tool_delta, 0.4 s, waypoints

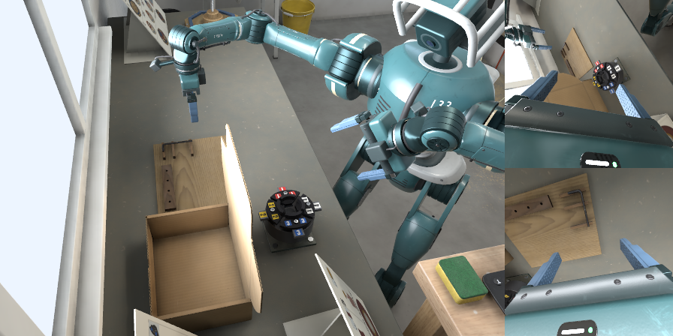R -163 717 959, 1 100 0, -21 0 98, 110. L 218 581 623, -52 71 48, 52 71 -48, 110. Base. Camera 878, 1 71 70, 100 -2 0

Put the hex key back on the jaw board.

done
